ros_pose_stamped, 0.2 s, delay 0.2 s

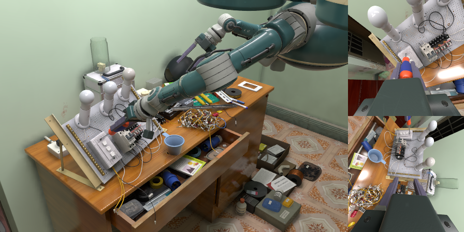R 439 96 431, 43 57 -69, 75 19 63, 42. L 415 469 327, 73 14 -67, -17 -91 -37, 25. Camera -317 1025 909, 56 -65 -51, -75 -66 0
right_pose: {position: {x: 0.4388, y: 0.0962, z: 0.4307}, orientation: {x: 0.503, y: 0.771, z: 0.390, w: 0.027}}
right_gripper: {position: 0.0424}
left_pose: {position: {x: 0.4149, y: 0.4687, z: 0.3271}, orientation: {x: -0.901, y: 0.154, z: -0.380, w: 0.142}}
left_gripper: {position: 0.0253}

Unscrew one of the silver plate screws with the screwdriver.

right_pose: {position: {x: 0.4397, y: 0.0961, z: 0.4311}, orientation: {x: 0.503, y: 0.771, z: 0.390, w: 0.028}}
left_pose: {position: {x: 0.4162, y: 0.4694, z: 0.3260}, orientation: {x: -0.892, y: -0.189, z: -0.410, w: -0.014}}
left_gripper: {position: 0.0000}
